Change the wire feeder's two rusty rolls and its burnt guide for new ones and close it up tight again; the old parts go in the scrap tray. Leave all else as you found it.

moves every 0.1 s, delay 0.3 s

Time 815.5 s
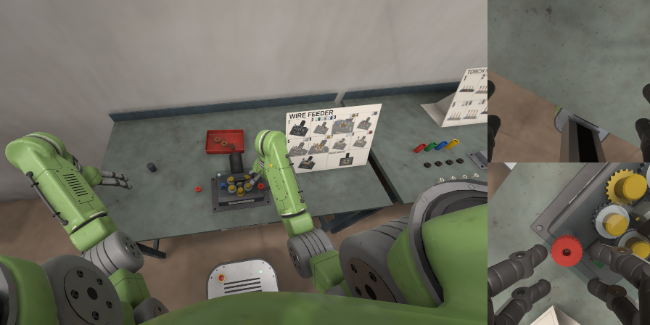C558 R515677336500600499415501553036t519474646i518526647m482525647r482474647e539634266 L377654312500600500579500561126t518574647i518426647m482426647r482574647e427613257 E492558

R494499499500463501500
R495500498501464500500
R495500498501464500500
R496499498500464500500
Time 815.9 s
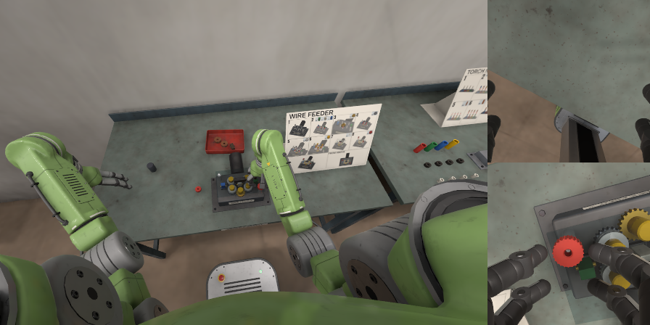C558 R513677337500600499400500501036t519474646i518526647m482525647r482474647e538632266 L377654312500600500579500561126t518574647i518426647m482426647r482574647e427613257 E492558

R497499497500464500500
R497499496500464500500e500491497
R497500495500463500500
R498500494500464500500
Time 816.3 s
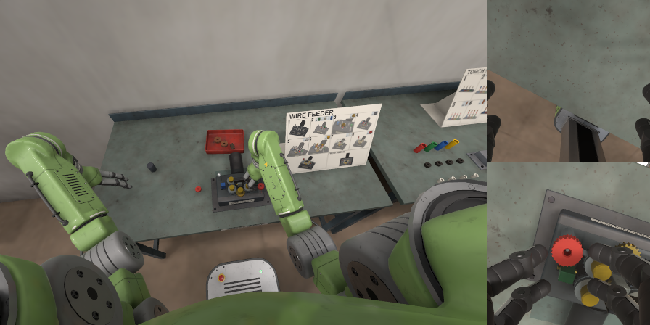C558 R510677336501600499414501448036t519474646i518526647m482525647r482474647e538630266 L377654312500600500579500561126t518574647i518426647m482426647r482574647e427613257 E492558

R499500493500464500500
R499499493500464500500
R499499494500463501500
R500499493500463501500
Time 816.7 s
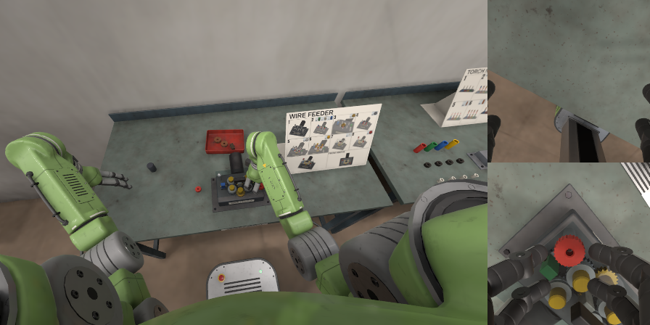C558 R509677335501600500454501411036t519474646i518526647m482525647r482474647e538627265 L377654312500600500579500561126t518574647i518426647m482426647r482574647e427613257 E492558

R501499494500464500500
R502500494500464500500
R503500493500464500500
R503499494500464500500
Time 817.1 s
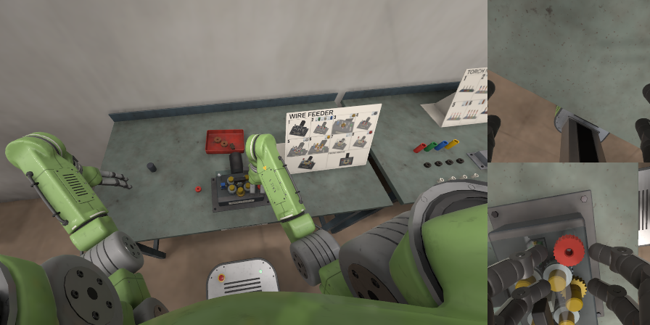C558 R508676332501600500508500400036t519474646i518526647m482525647r482474647e539625262 L377654312500600500579500561126t518574647i518426647m482426647r482574647e427613257 E492558

R503499494500464500500
R505500494500464500500
R506500496500463500500
R506499497500463500500
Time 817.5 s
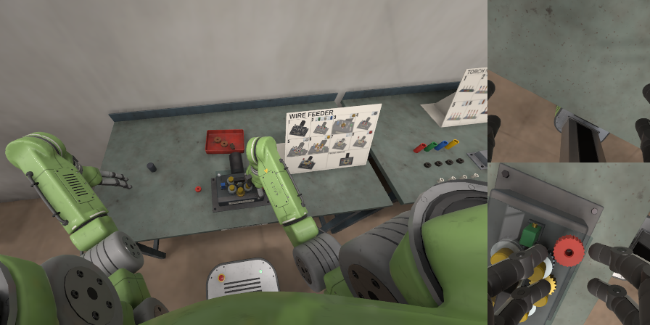C558 R509676330501600501558500419036t519474646i518526647m482525647r482474647e540623260 L377654312500600500579500561126t518574647i518426647m482426647r482574647e427613257 E492558

R506499497500464500500
R506499498500464501500
R507500498500464501500
R507501499500464500500
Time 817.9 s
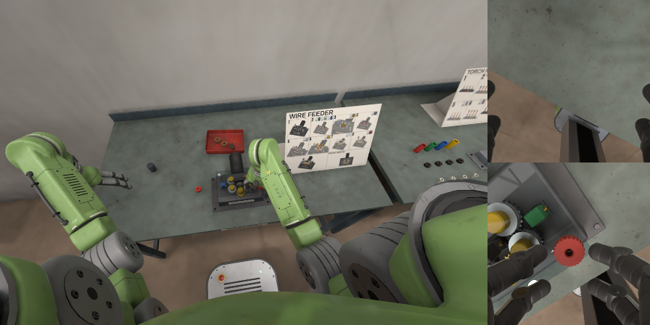C558 R511676329500600501592500462036t519474646i518526647m482525647r482474647e541620258 L377654312500600500579500561126t518574647i518426647m482426647r482574647e427613258 E492558

R506501500500463500500e500503500
R505500502501467500500
R505500501501475500500
R503498500500485500500
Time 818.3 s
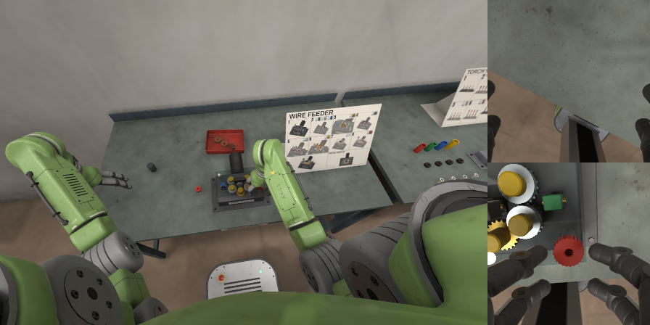C558 R513677328499600500599501515036t519474646i518526647m482525647r482474647e542618256 L377654312500600500579500561126t518574647i518426647m482426647r482574647e427613258 E492558

R502500499500493500500
hold
hold
hold
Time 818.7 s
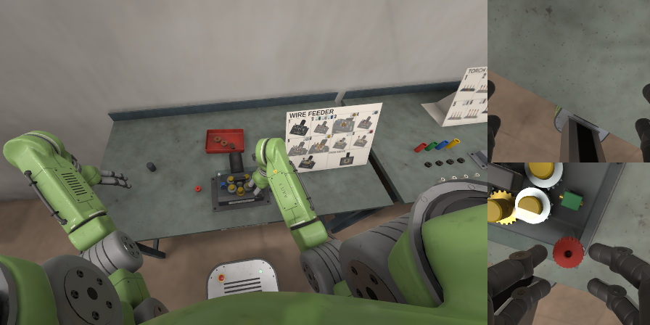C558 R514676329499600501586501551036t519474646i518526647m482525647r482474647e542617256 L377653312500600500579500561126t518574647i518426647m482426647r482574647e427612258 E492558

R500502500t500504500i500495500m500495500r500505500
hold
Rt500504500i500495500m500495500r500505500
Rt500504500i500495500m500495500r500505500
Rt500504500i500495500m500495500r500505500
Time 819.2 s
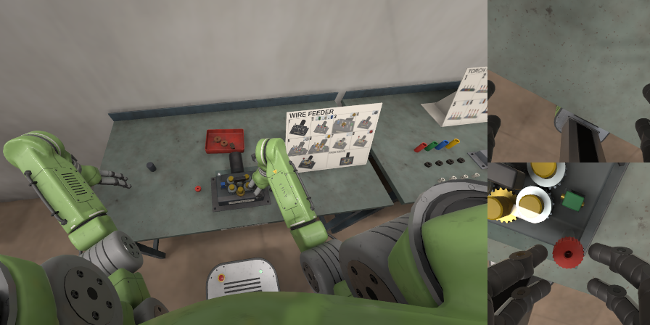C558 R515676329499600501585500553034t519475646i518525647m482525647r482475647e542618256 L377653312500600500579500561126t518574647i518426647m482426647r482574647e427612258 E492558

Rt500504500i500498500m500495500r500505500
Rt500499500i500500499m500495500r500505500
Rt500499500m500495500r500505500
Rm500495500r500505500
